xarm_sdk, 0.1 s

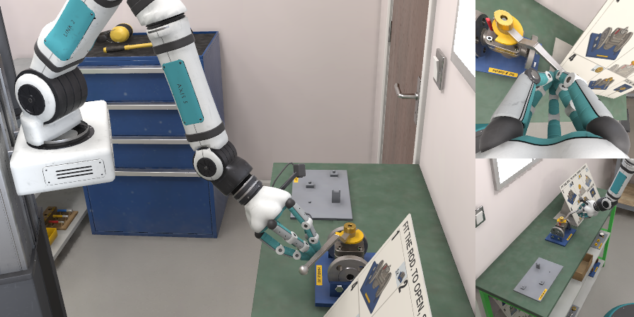R 512 -349 1002, 60 -46 -65, -74 -63 -23, 2, tips 0 -12 146, 9 -6 149, 1 3 149, -9 8 149, -12 -4 149. Camera 198 -1186 1640, 19 88 -44, 97 -24 -5
arm.set_servo_cartesian([512.0, -348.6, 1002.2, -160.2, -46.1, -64.0])
arm.set_gripper_position(11)
arm.move_thumb(0.0, -11.8, 146.1)
arm.move_index(8.9, -5.5, 149.2)
arm.move_middle(1.2, 2.9, 148.9)
arm.move_ring(-8.8, 8.4, 149.2)
arm.move_little(-11.6, -3.6, 149.1)

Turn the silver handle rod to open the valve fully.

arm.set_servo_cartesian([531.1, -377.3, 1002.9, -159.4, -47.6, -65.7])
arm.set_gripper_position(0)
arm.move_thumb(0.0, -8.1, 143.7)
arm.move_index(5.2, 1.9, 146.3)
arm.move_middle(-3.2, -1.6, 145.9)
arm.move_ring(-2.2, 0.9, 144.0)
arm.move_little(-6.7, 0.9, 146.1)
